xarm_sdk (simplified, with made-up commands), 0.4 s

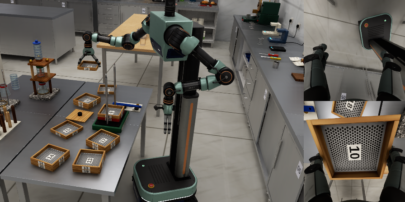R 502 -553 265, -1 0 -100, 94 -34 -1, 126, tips 0 -82 141, 12 82 141, -12 82 141. L 124 279 163, 0 0 -100, -27 -96 0, 126, tips 0 75 145, 12 -74 147, -12 -74 147. Base. Camera 664 1690 1085, -27 -85 -45, -96 28 4
right.set_servo_cartesian([501.8, -552.9, 265.5, -179.7, 0.1, 70.0])
right.set_gripper_position(850)
right.move_thumb(0.0, -82.2, 141.0)
right.move_index(11.5, 82.3, 141.2)
right.move_middle(-11.5, 82.3, 141.0)
left.set_servo_cartesian([124.0, 279.2, 163.0, -179.8, 0.1, -15.8])
left.set_gripper_position(850)
left.move_thumb(0.0, 75.1, 145.4)
left.move_index(11.5, -74.1, 146.5)
left.move_middle(-11.5, -74.1, 146.5)
base.move(0.0, 0.0, 0.0)

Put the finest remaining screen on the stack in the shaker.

right.set_servo_cartesian([501.6, -551.6, 266.9, -179.7, 0.2, 70.0])
right.move_thumb(0.0, -50.6, 150.7)
right.move_index(11.5, 57.0, 150.2)
right.move_middle(-11.5, 60.8, 149.1)
left.set_servo_cartesian([123.8, 280.0, 162.4, -179.9, 0.1, -15.8])
base.move(0.9, 55.7, 0.0)
